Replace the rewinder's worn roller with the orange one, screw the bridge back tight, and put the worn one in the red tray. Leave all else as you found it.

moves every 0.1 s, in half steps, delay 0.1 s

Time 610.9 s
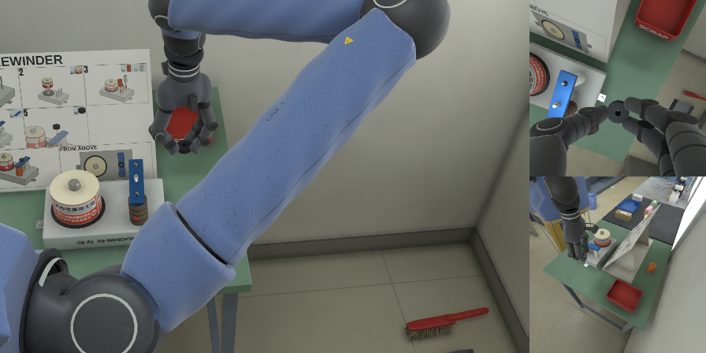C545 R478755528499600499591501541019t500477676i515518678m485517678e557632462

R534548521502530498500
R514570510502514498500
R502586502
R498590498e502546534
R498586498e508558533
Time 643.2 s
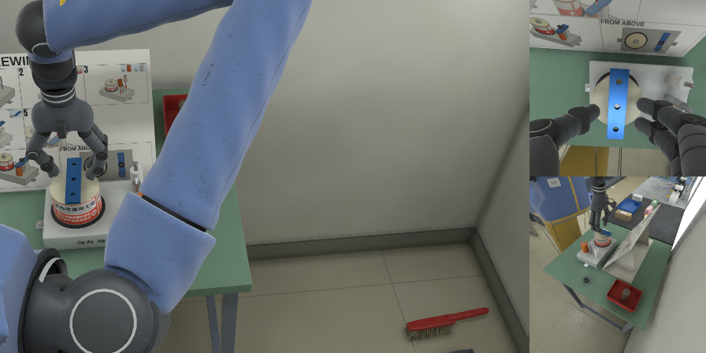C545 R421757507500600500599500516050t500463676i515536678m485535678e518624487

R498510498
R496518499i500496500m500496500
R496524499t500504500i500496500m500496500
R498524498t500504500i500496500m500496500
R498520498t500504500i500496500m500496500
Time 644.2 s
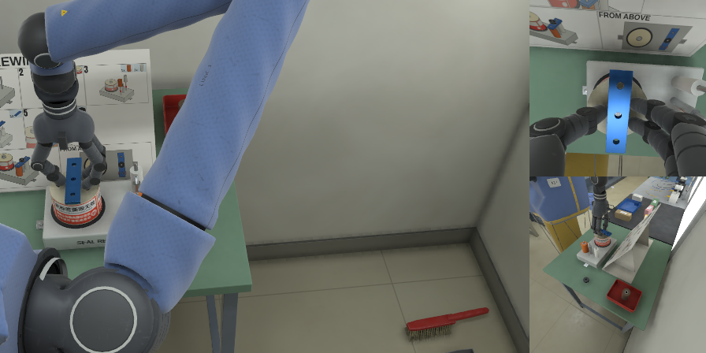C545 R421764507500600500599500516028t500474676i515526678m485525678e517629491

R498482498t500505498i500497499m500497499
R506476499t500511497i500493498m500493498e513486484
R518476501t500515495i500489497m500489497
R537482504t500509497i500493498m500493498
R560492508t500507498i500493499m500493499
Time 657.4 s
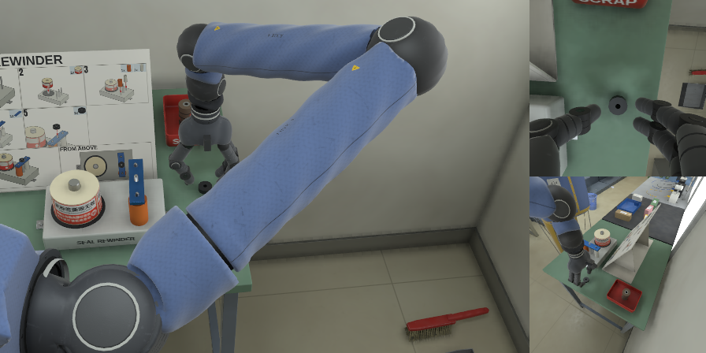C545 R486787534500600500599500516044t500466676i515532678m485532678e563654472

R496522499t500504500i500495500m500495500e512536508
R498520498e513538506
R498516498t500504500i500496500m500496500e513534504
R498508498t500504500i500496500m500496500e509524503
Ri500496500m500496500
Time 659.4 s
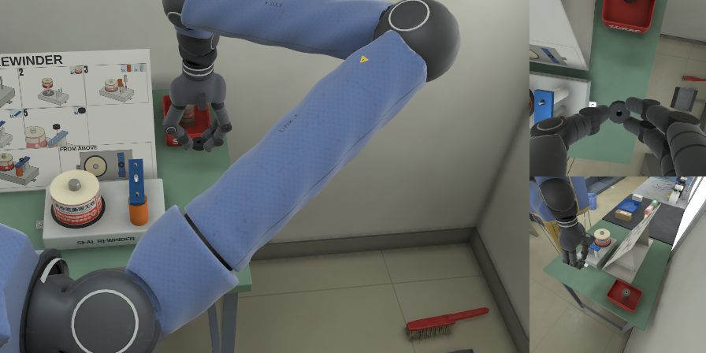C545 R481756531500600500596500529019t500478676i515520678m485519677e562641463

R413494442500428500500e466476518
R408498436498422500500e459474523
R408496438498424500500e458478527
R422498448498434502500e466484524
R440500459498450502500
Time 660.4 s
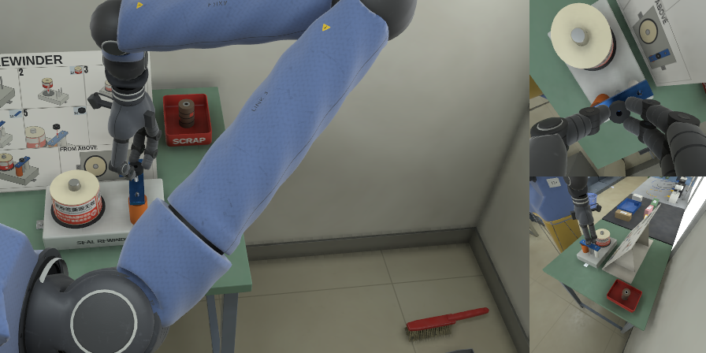C545 R452758511500600500539500592019t500478676i515520678m485519677e546632473

hold
R498502498
R500510498
R500512498
R498510498
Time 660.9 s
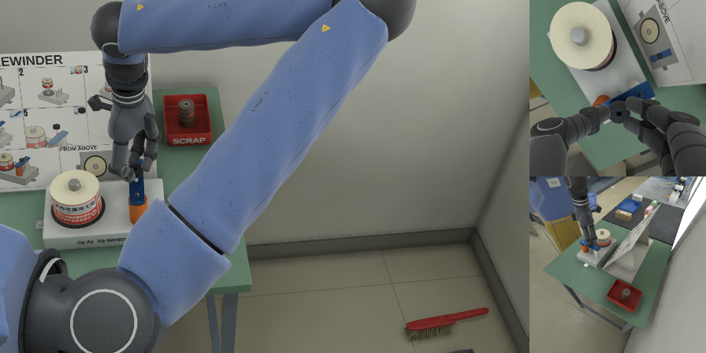C545 R452759511500600500539500592019t500478676i515520678m485519677e547633474

R498506498
hold
hold
hold
R498500498
R498502498502502498500
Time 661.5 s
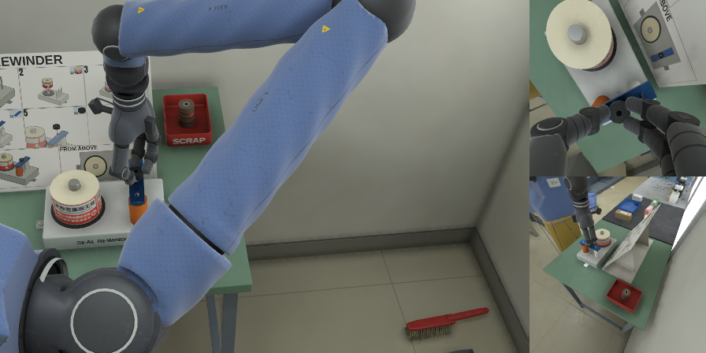C545 R452761511499600500539500592019t500478676i515520678m485519677e547634475

R498504498
R498504498500504500500
R498502498500522500500
R496500501500544500500e504506501
R496500501500568500500
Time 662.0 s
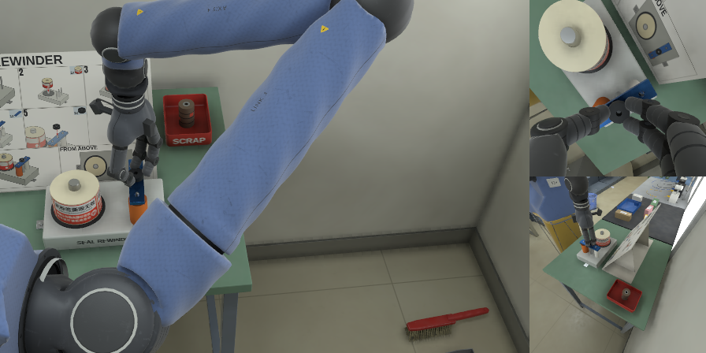C545 R452762511500600501550499587019t500478676i515519678m485519677e546635476

R496498501500586500500
R496500501500596500500e505512503
R496500501502598498500
R498498500502598498500
R498498502500598500500e509516503
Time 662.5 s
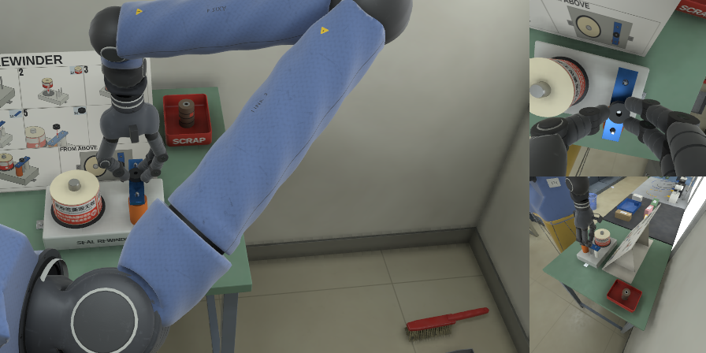C545 R451762511501600500597499524019t500478676i515519677m485519677e546636477

R498500500500598500500
R498498500502598500500e506510501
R500498500502598500500
R500498500500598498500e510510500
R500498500500598498500
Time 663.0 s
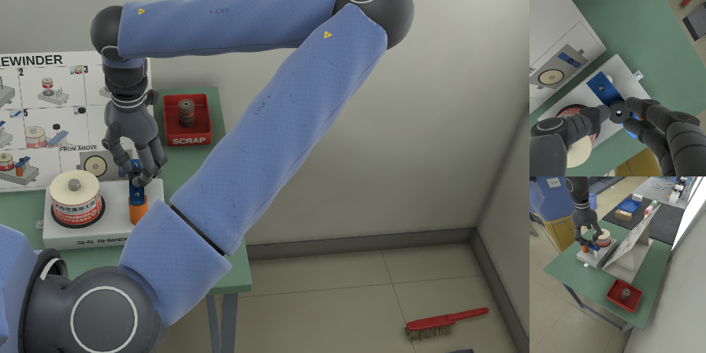C545 R451762512500600500579500439019t500478676i515519677m485519677e548639477

R500498500500598498500
R500498498502598500500e510512498
R500498498502598500500
R500498498500598498500
R500498498500598498500e507512503
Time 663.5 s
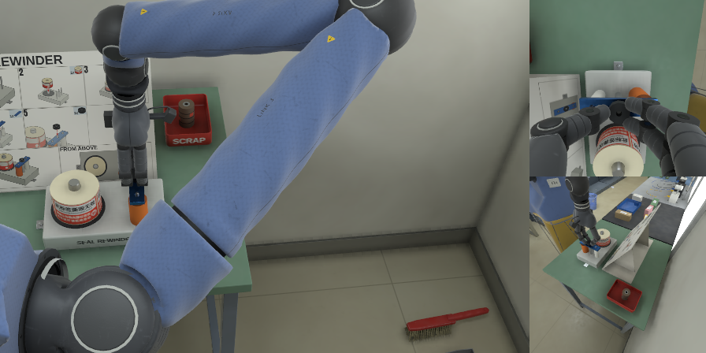C545 R452762512500600500501500400019t500478676i515519678m485519677e549641478

R500498498500596500500
R499498496500596500500e512510496
R499498496500598498500
R497498496500598498500
R497498496500596500500e510512498
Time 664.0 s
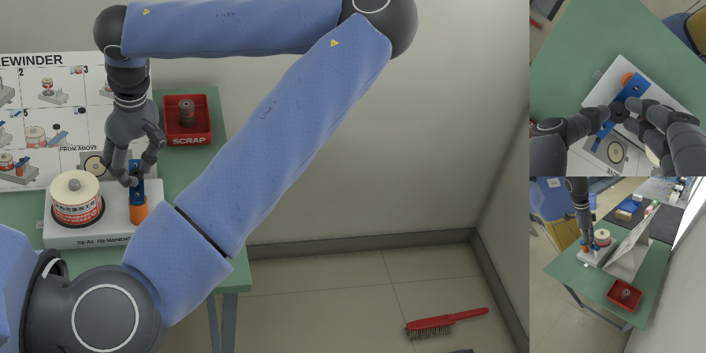C545 R452762512500600499422499437019t500478676i515519678m485519677e550644478

R497498496500596500500
R497498496500596498500
R497498496500596498500e506510501
R497498496502598498500
R495498497502598500500e506510499
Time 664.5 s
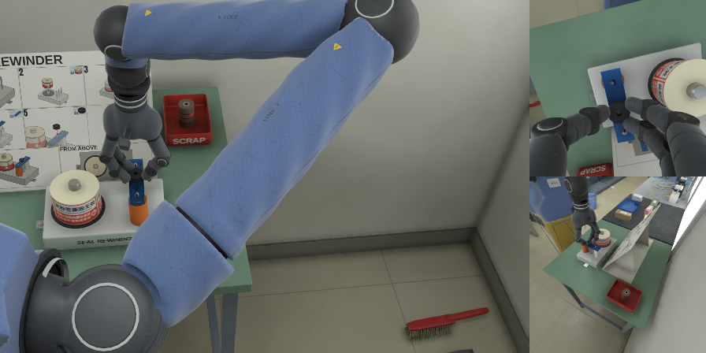C545 R452762511500600500402500522019t500478676i515519678m485519677e551646479

R495498497500596500500
R495498497500596500500e506510501
R496498499500596500500
R496496499500588500500
R496498499500554500500e504506499
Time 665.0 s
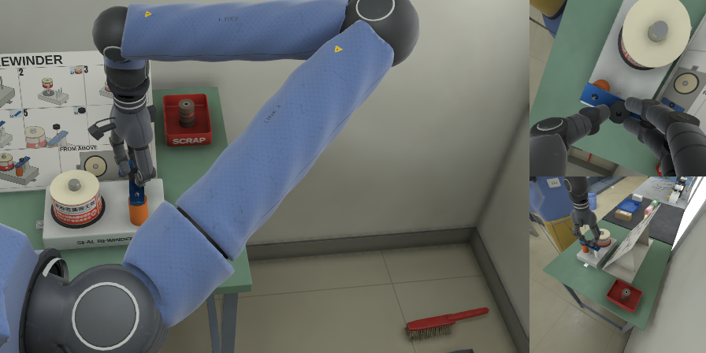C545 R452762511500600500455500589019t500478676i515519678m485519677e552648479

hold
hold
R496496499500500500500t500513495i500491497m500492498
Rt500506498i500496499m500496499e501496496
R496494501t500499500i500501500m500500499e499484492
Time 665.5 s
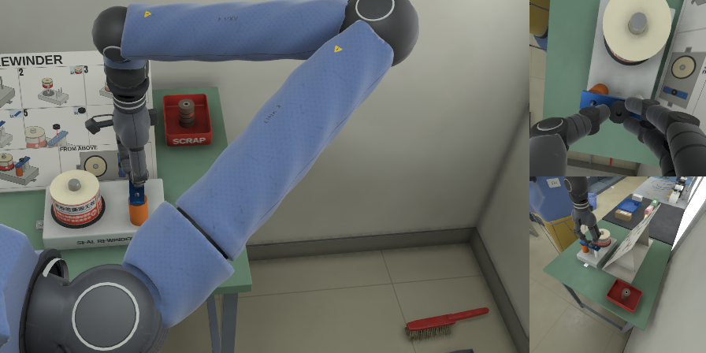C545 R452762511500600500470500595019t500478676i515519678m485519678e552648479

R496490501500498500500t500498500i500502500m500501500e498478488
R496488501500490500500t500498500i500503500m500503500e496478488
R498492500500458500500t500497500i500504500m500504500e500484490
R498494498500424500500t500496500i500506500m500507500e501492494
R500498498500406500500t500496500
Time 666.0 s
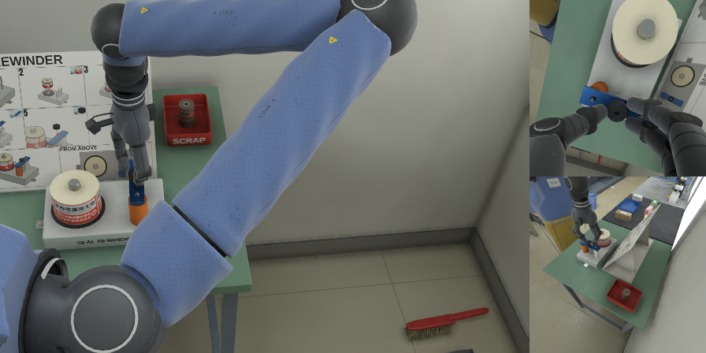C545 R452760511500600500451500587027t500473677i515523678m485522678e550642477

R500498498500402500500t500499500e507496493
R498498498500402500500
R496498499500402500500i500501500e500496498
R498498498500402500500
R498496498500402500500e503494493
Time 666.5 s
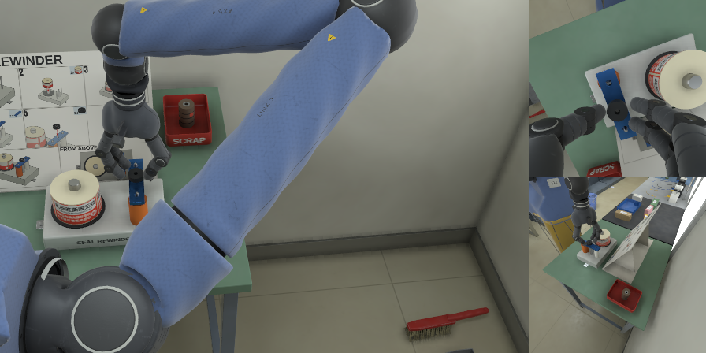C545 R452761511500600500401500515033t500471677i515527678m485527678e549640477

R498498498500404500500
R498498498500404500500e499494496
R498498498498402500500
R498496498498402500500e499492496
R498498498500402500500
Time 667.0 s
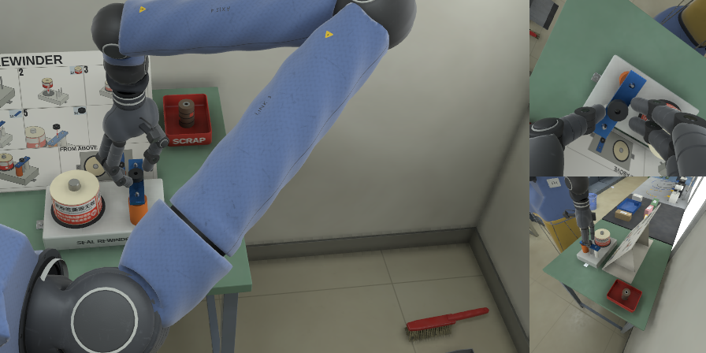C545 R452760511500600499427499431033t500471677i515527678m485527678e548638476

R498498498500402500500e499492496
R498498498500404500500
R498496498500404502500e501492494
R497496496500404502500
R497498496500406500500e507510503
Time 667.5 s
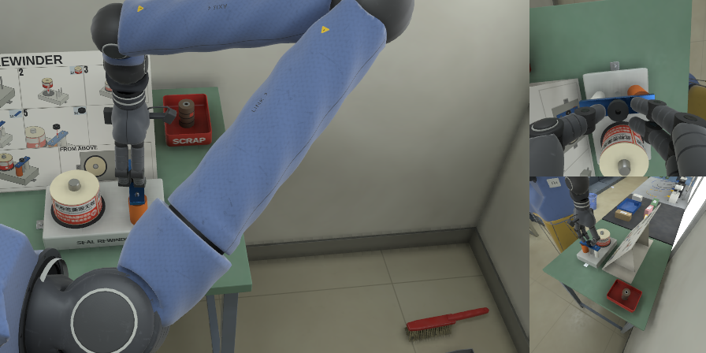C545 R452760511500600499509499400033t500471677i515527678m485527678e547635475

R498500498500406500500
R498498500500404500500
R498496498500402500500e501494496
R497496496500402500500
R498498498500402500500e501494496
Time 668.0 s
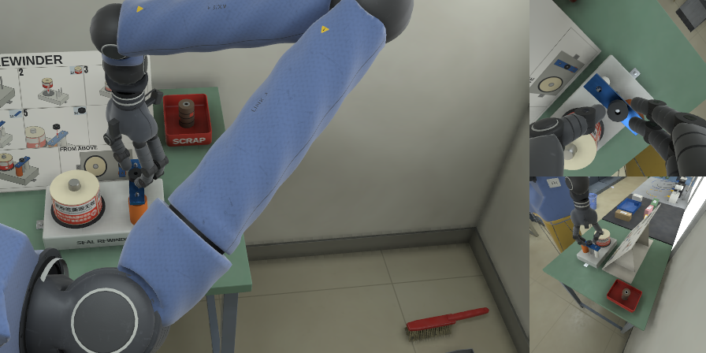C545 R452760511501600500583499444033t500471677i515527678m485527678e546635476

R498500498500402502500
R498500498500404502500e503496493
R498498498500404500500
R498496498500402500500e499494496
R498498498500402500500
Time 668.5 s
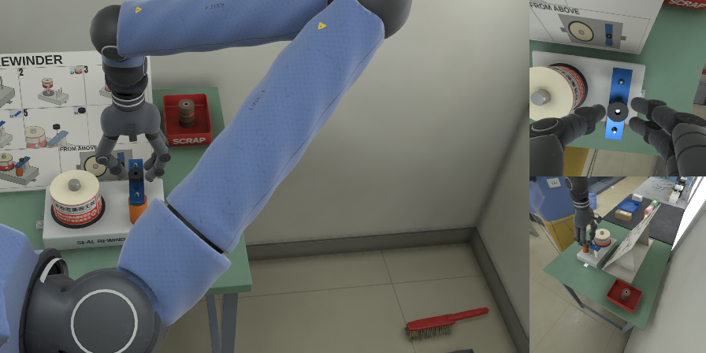C545 R452761511501600500595499531033t500471677i515527678m485527678e545633475

R498500498500402500500e501496496
R498500498500402500500
R498498498500412500500e503496493
R498498498500448500500
R498498498500482500500
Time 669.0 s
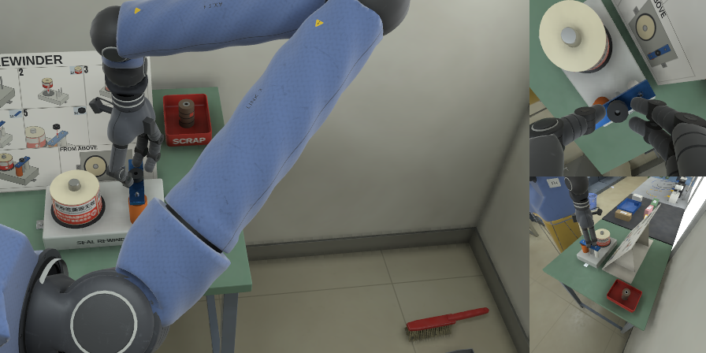C545 R452761511500600501540499592033t500471677i515527678m485527678e544631474

hold
hold
Rt500505500i500496500m500496500
R498498498500502500500
R500500498t500505500i500496500
Rt500500499i500495500m500496500
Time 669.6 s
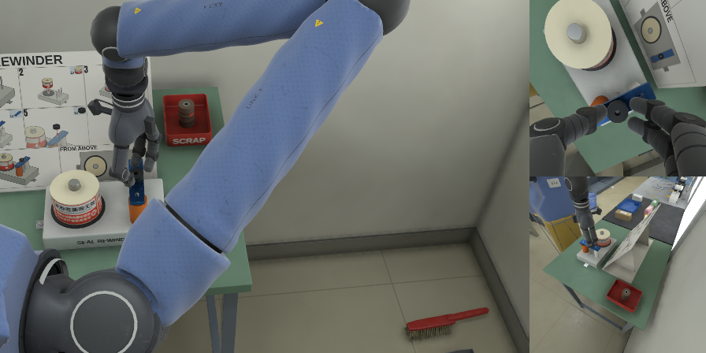C545 R452761511500600501538499593028t500474677i515525678m485525678e544631474

R498500498500502500500t500499499m500496500
Ri500496500m500496500
Rt500499500i500495500m500496500
R498498498500504500500m500496500
R498498498500522500500i500495500m500501500
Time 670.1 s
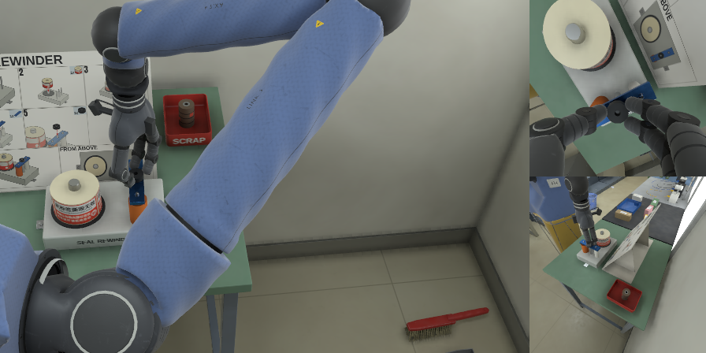C545 R452762511500600501539500592024t500474676i515519678m485520678e545631474

R498498498500544500500t500502499i500498499m500498499e504504501
R497498496500568498500t500508498i500495498m500494498
R497498496500586498500t500513496i500491496m500490497
R498498498500596500500t500513496i500490496m500490497e509514503
R500498498502598500500t500513496i500489496m500489496
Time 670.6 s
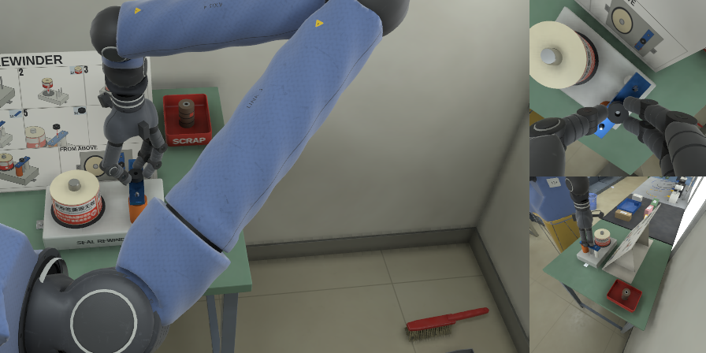C545 R452762511500600500577500564020t500476676i515517678m485519678e545632475

R499498496502598498500
R497498496500596498500e507512503
R498498498500596500500
R497498496500598500500e508512501
R497498496500598498500
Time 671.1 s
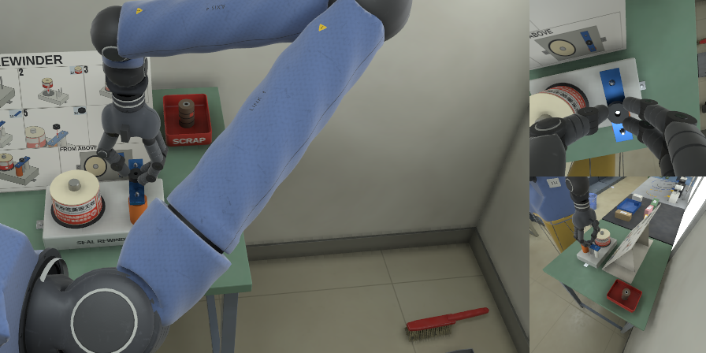C545 R452762512500600500598500480019t500476676i515517678m485518677e546635475

R498498498500596498500
R498498498502596498500e509512503
R497498496502596498500
R496498499500598500500e506510501
R498498498500598500500
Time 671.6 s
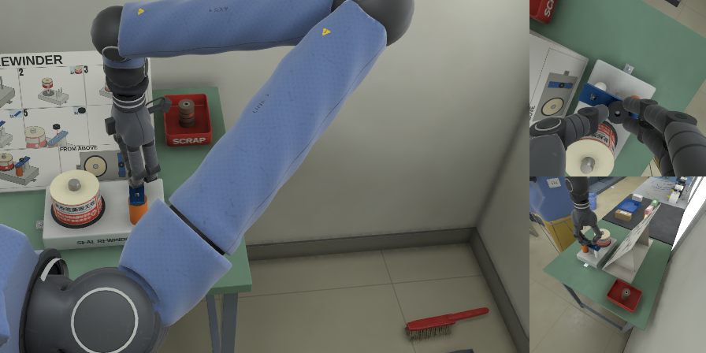C545 R452762511501600500545500411019t500476676i515516678m485518677e547637476

R498498498500596500500
R496498499500596498500e507514505
R496498499500598498500
R496498499500598500500e506512501
R498498498500598500500
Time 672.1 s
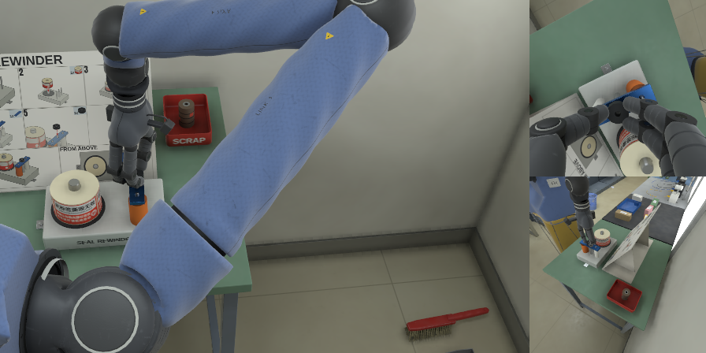C545 R452762511500600499458500409019t500476676i515517678m485518677e548640477

R498498498500596500500e508510499
R496498501500596500500
R496498499500598498500
R498498500500598498500e508512501
R498498500502596500500
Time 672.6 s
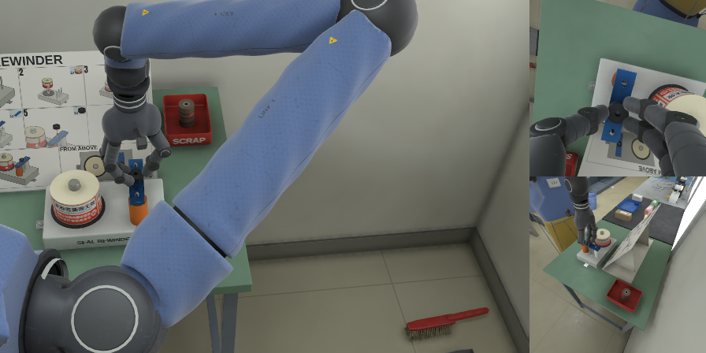C545 R452762511500600500403499477019t500476676i515517678m485518677e550642478

R498498500502596500500e510510498
R498498500500598500500
R498498500500598500500e506510501
R498498500500598500500
R498498500502596498500
